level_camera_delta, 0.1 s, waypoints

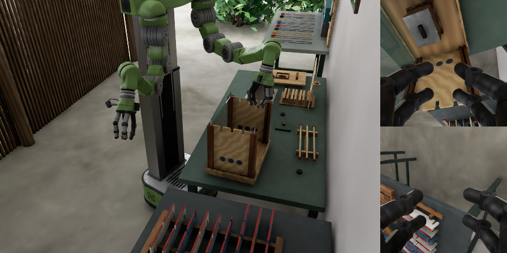R -292 732 1101, -11 82 -56, 15 57 81, 46, tips 18 -31 147, 18 31 147, -18 31 147, -18 -31 147. L 283 749 1360, -23 94 -25, 73 0 -68, 24, tips 18 20 147, 18 -20 146, -18 -20 147, -18 20 146. Base. Camera 1085, -2 54 84, 100 4 0

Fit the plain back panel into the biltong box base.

R498501500500501500499t500500500i500500500m500500500r500500500 L498499500500500500501t500500500i500499501m500499500r500501500 B539544463
